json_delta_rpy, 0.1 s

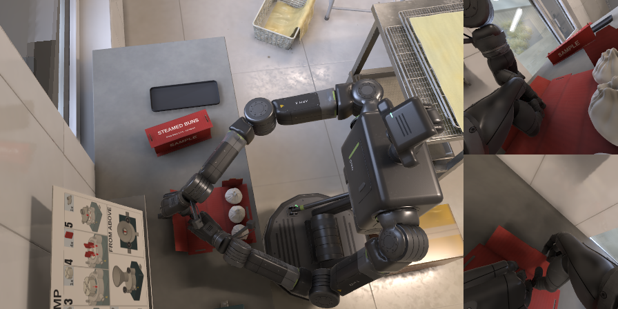R 630 12 37, -10 -1 -99, 99 6 -10, 17, tips 16 24 106, 17 68 105, 6 44 74, -10 40 66, -21 39 60. L 560 23 10, 34 -36 -87, -58 64 -50, 0, tips 21 -44 81, 17 -50 125, 6 -44 74, -10 -40 67, -22 -39 60. Base. Camera 519 437 1443, -6 -41 -91, -100 9 3

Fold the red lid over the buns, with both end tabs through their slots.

{"right": {"position": {"x": -2.2, "y": -0.2, "z": 1.9}, "grip": 0.15}}
